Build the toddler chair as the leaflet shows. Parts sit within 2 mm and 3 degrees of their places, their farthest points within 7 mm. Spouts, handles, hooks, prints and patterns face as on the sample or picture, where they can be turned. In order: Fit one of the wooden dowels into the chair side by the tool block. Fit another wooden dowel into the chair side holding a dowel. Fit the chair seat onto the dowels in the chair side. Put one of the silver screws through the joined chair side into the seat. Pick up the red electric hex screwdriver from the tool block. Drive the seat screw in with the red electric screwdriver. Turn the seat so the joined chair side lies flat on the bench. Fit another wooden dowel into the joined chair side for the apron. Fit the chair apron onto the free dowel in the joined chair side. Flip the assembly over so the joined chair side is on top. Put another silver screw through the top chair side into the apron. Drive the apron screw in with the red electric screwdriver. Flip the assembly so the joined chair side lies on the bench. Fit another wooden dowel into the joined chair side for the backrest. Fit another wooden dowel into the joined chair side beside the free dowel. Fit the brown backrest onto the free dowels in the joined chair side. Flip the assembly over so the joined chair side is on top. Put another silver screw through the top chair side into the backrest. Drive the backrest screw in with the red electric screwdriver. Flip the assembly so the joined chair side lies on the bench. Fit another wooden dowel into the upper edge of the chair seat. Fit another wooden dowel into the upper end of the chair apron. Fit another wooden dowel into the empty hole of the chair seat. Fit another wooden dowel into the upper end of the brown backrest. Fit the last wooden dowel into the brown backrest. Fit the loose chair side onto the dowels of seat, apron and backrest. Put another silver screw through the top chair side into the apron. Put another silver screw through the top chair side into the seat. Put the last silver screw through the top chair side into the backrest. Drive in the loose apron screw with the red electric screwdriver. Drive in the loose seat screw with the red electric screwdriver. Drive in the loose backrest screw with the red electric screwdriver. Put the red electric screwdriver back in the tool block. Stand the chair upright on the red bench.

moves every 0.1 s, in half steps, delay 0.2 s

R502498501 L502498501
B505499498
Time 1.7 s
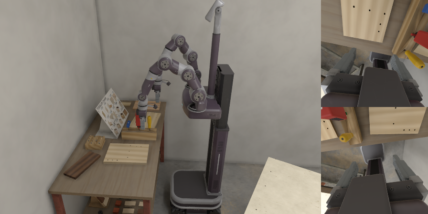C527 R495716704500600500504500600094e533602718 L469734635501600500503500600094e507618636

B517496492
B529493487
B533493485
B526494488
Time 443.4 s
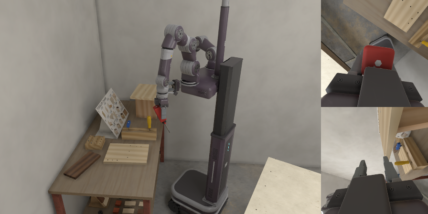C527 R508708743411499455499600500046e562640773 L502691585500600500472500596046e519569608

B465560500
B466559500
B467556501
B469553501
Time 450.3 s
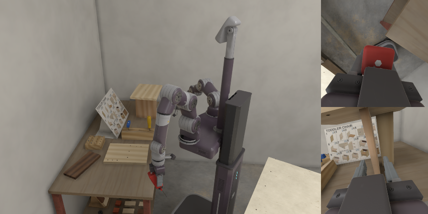C527 R495752754401500517517500599046e569697707 L496749509500600500472500596046e513626529

hold
hold
R494498501
R484496502
R470496502
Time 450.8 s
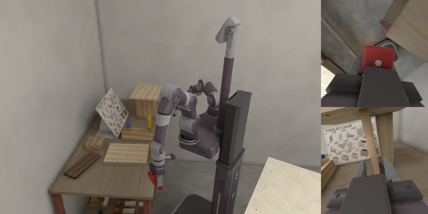C527 R495752754402500518518500598046e569697707 L496749509500600500472500596046e513626529

R456496505502500501500
R444494508
R437496508
R437496508500500500500
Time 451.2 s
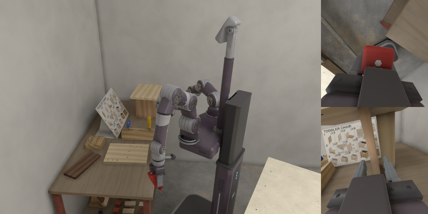C527 R488752755402500517517500598046e565699706 L496749509500600500472500596046e513626529

R444498508 L503498499
R457498507
R470498506
R482496505
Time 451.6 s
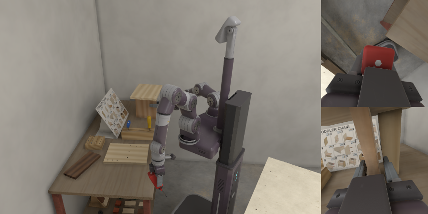C527 R474751757401500517517500599046e558705704 L496749509500600500472500596046e513627529

R492498502
hold
hold
hold
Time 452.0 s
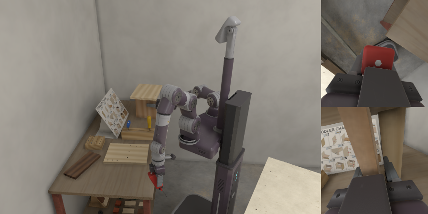C527 R469751758401500517517500599046e556709703 L496749509500600500472500596046e513627529

R502498501500500500460
R502498501500500500460
R503498499500500500462
hold
hold
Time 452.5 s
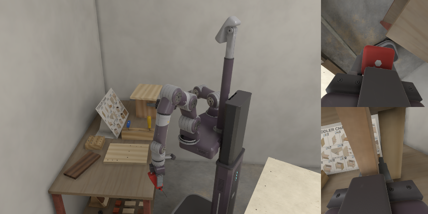C527 R469751758401500517517500599022e556709703 L496749509500600500472500596046e513627529

hold
R503494499
R503488499
R502480501503500499500
R500470500508498498500
R501464498517498499500
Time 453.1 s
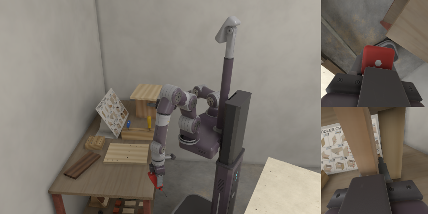C527 R469751758401500517517500599022e556708703 L496749510500600500472500596046e513627529

R502464497528500502500
R502470494535498502500
R500478493539496499500
R502484494540498498500
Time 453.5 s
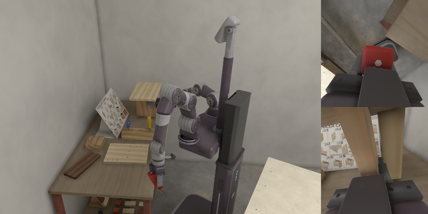C527 R469748758401502517516487598022e556702704 L496749510500600500472500596046e513626529

R502488494540500498500
R501488491540498498500e503520492
R502490489536498500500e504522491
R504490491535500502500e502514494 Le499498502
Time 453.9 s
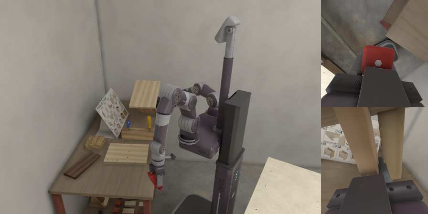C527 R469747757401502515513455588022e556702703 L496749510500600500472500596046e513626529

R503490492535500502500
R501488491536498500500
R502488489534498499500e498500499 Le501498503
R502490489534498499500e496490502
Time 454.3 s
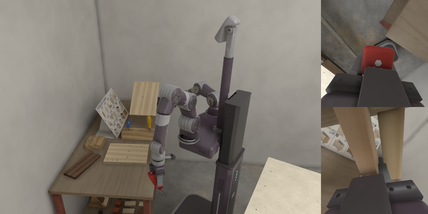C527 R469747755401502515509428569022e557704701 L496749510500600500472500596046e513626529

R501488491536498500500e497498501
R501486491536500500500e501504496 Le501498503
R502484489535500502500
R502478489533498500500
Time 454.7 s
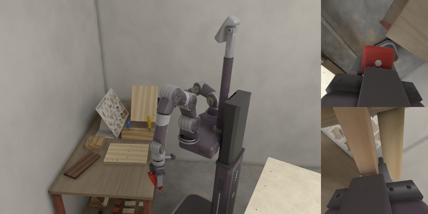C527 R469747754401502513504409542022e557703701 L496749510500600500472500596046e513626529

R502470489533498500500
R503460492536498500500e497468501 Le501498503
R501454491536498500500
R501448491535498502500
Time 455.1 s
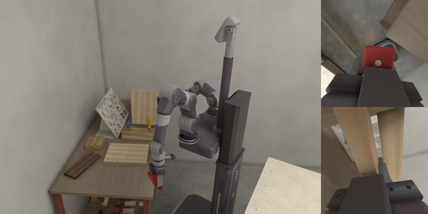C527 R469745753401502513500401514022e558702699 L496749510500600500472500596046e513627529

R501452491535498502500
R503456492536498500500
R503462492536500500500
R503468492535498502500
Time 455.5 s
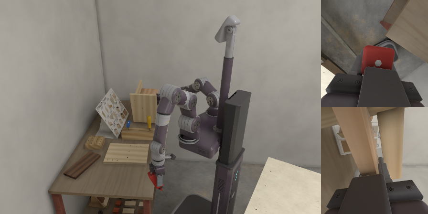C527 R469737751401502512496402481022e558694698 L496749510500600500472500596046e513627529

R503474492535498502500
R502482494535500502500
R502488494536500500500
R504496493536498500500e498500503 Le501498503
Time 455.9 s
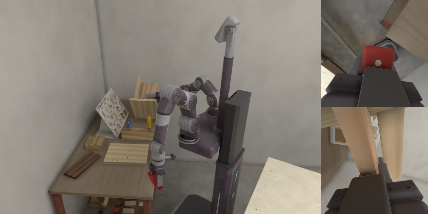C527 R469731750401502512492416446022e559691697 L496749510500600500472500596046e513627529

R504502493536498500500
R503510495536498500500e498514503
R503516495536498500500e497520505
R505522496538498501500e497526505 Le498502499
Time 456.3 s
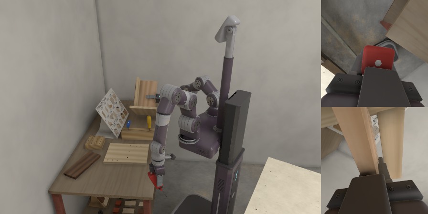C527 R469732749401501511490439421022e559692696 L496749510500600500472500596046e513627529

R505528496538500501500e496528507
R502532497536500500500e496534507 Le499500502
R503538495533498500500e496538507 Le499500502
R504532498531498501500
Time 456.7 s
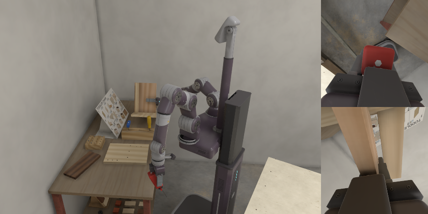C527 R469739749401500510490469405022e558697698 L496749510500600500472500596046e514627530

R506528499522500503500
R504516498512502503500
R505506496505502503500e498510499
hold
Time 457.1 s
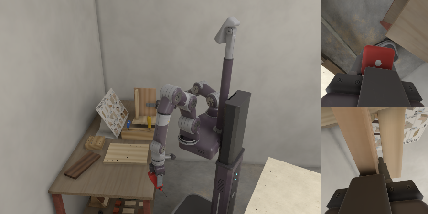C527 R469749749400500509491494401022e557706699 L496749510500600500472500596046e514627530

R502490497499498504500
R501488498504498505500
hold
R503488499502502504500
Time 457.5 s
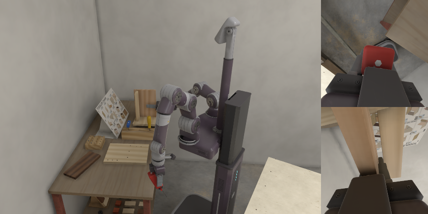C527 R469751748400501510490497401022e557707699 L496749510500600500472500596046e514627530

hold
R502488497503500507500
hold
hold
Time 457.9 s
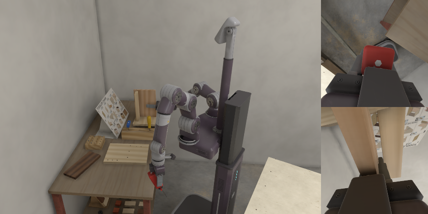C527 R469751749401501510490499401022e557706699 L496749510500600500472500596046e514627530

R504488498501500503500
hold
hold
hold
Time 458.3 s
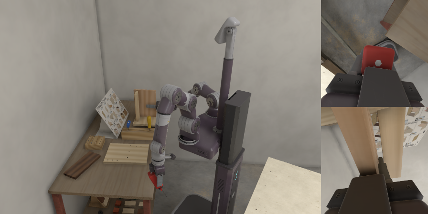C527 R469751748400501510490500400022e557707699 L496749510500600500472500596046e514627530

R501490498501500506500
hold
R502492497
R504496498500500507500
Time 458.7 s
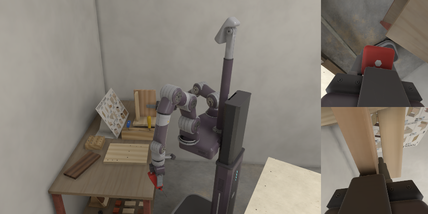C527 R469751748400501510490500400022e557707699 L496749510500600500472500596046e514627530

R504500498
R504504498498500506500
R502506497498500506500
R502506497500500507500e498516503
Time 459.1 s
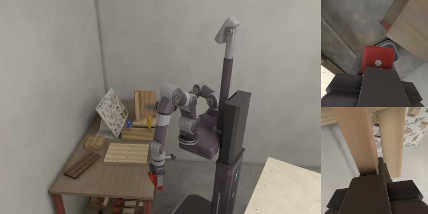C527 R469753748400499510490500400022e557710699 L496749510500600500472500596046e514627530

R504502498 Le495498497
R503496499
R504496498
R504498498499500504500
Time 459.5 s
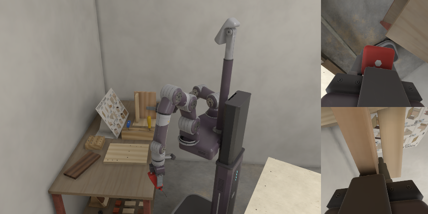C527 R469756748400498510490499400022e557712699 L496749510500600500472500596046e514627530

hold
hold
R504502498500500500524
hold
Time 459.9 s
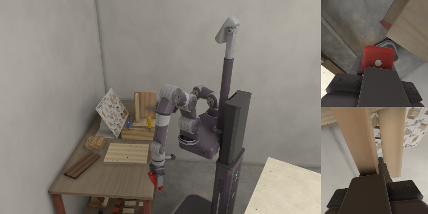C527 R468756749400498510490499400022e557713699 L496749509500600500472500596046e513627529

hold
hold
hold
hold
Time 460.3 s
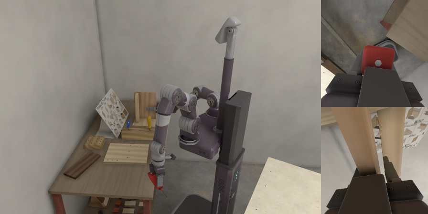C527 R469756748400498510490499400046e557714699 L496749509500600500472500596046e513627529

hold
hold
R511498498
R524498497
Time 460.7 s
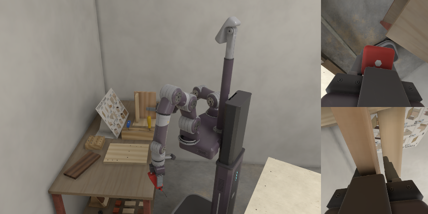C527 R469756748400498510490499400046e557714699 L496749509500600500472500596046e513627529

R538498497
R555500496
R571500494
R580500491
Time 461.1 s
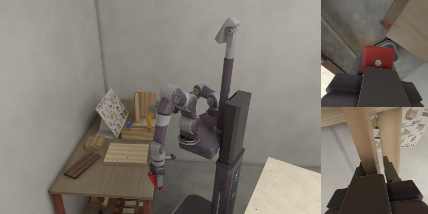C527 R475756748401498510490499400046e559711700 L496749509500600500472500596046e513627529

R583494490e539462514 Le502500501
R579484490
R568466488
R558446485
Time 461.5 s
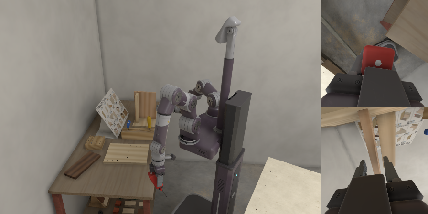C527 R492756746401498510490499401046e567704702 L496749509500600500472500596046e513627529

R545424482
R538408479
R533400479
R530400479
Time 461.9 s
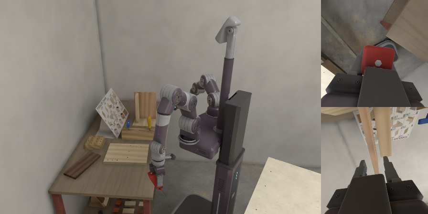C527 R504743742401498511489499401046e574690702 L496749509500600500472500596046e513627529

R527410482
R523424484
R517446489
R512466493
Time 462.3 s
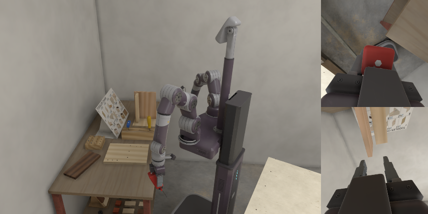C527 R510723738401498510490499401046e579670696 L496749509500600500472500596046e513627529

R505482496
hold
hold
R502498501
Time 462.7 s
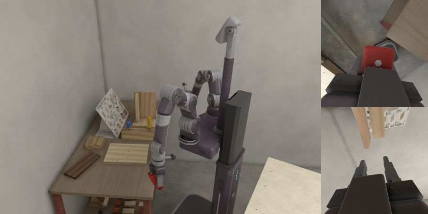C527 R512717736401498510490499400046e581662693 L496749509500600500472500596046e513627529

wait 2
B500500504
B502501516
B504503532
B505505546
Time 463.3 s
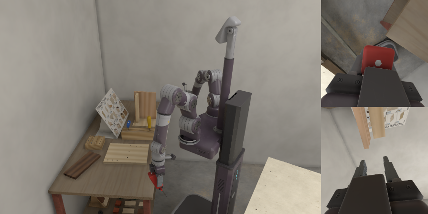C527 R511717736400497509491499400046e581663693 L497749509500600500472500596046e513627529

B506506557
B507507565
B507507567
B507506564
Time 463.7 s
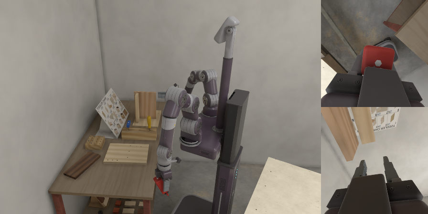C527 R494717728400497499501499400046e565663692 L504749500499600500462500592046e520627520

B506505557
B505505545
B504503530
B502501515
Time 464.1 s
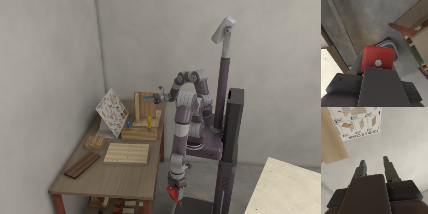C527 R462717705403497477523499403046e542663686 L522749485500600500443500582046e531627509

B501501510
B502501520
B505502536
B507502550
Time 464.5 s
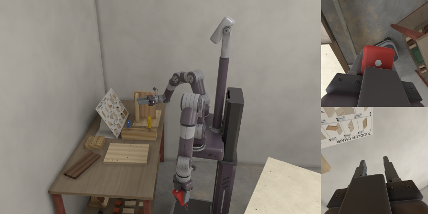C527 R454717697404497471529499404046e535663683 L527749481500600500437500578046e535627506

B509503560
B509503566
B509504567
B509503563
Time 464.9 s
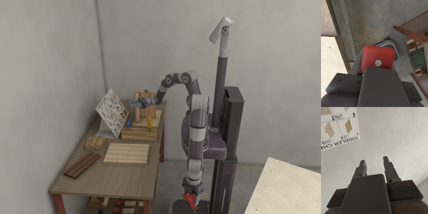C527 R438717678410497457543499410046e519663677 L541749475500600500427500568046e545627501

B508503555
B506502543
B504501528
hold
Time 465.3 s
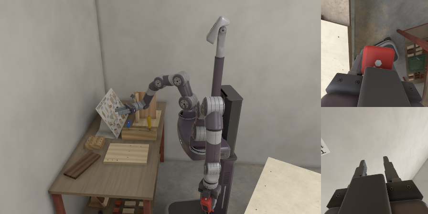C527 R419717650419497441559499419046e500663664 L560749470500600500415500553046e559627496

hold
hold
hold
hold
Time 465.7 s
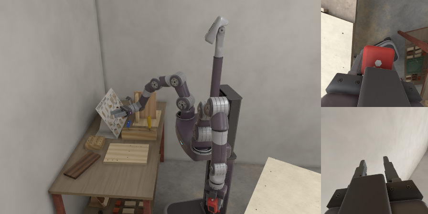C527 R416717642422497437563499422046e495663660 L564749470500600500413500549046e562627496

hold
R498490503497502498500
R494482506492504494500
R486476510484508487500
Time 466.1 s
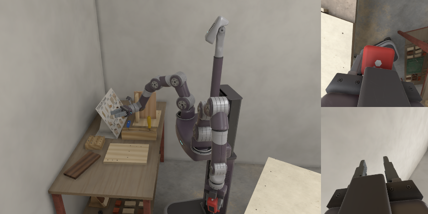C527 R416717642422497437563499422046e496663660 L564749470500600500413500549046e562627496

R477472516476512479500
R469474525464516471500
R461476529454520467500
R460480531450524467500
